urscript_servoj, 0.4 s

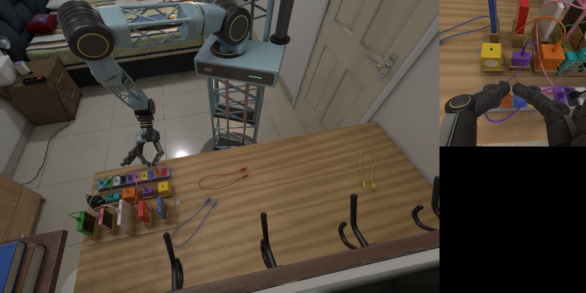R joints 36 72 -19 122 -64 -71 81, 498 -283 125, 70 28 -65, 42 -91 6, 3, tips 0 -17 174, 30 123 159, 0 9 174, -30 119 162. Torso joints 728. Camera 904 253 1016, -54 -21 -81, -31 95 -4
servoj([0.6279, 1.2595, -0.3323, 2.1318, -1.1106, -1.2429, 1.4120])
rq_move(250)
set_thumb([0.000, -0.017, 0.174])
set_index([0.030, 0.123, 0.159])
set_middle([0.000, 0.009, 0.174])
set_ring([-0.030, 0.119, 0.162])
set_torso([0.728])

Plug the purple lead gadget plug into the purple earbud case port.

servoj([0.6711, 1.3492, -0.3475, 2.1042, -1.1171, -1.2898, 1.3551])
rq_move(232)
set_thumb([0.000, -0.020, 0.176])
set_index([0.030, 0.123, 0.158])
set_middle([0.000, 0.017, 0.177])
set_ring([-0.030, 0.122, 0.159])
set_torso([0.727])
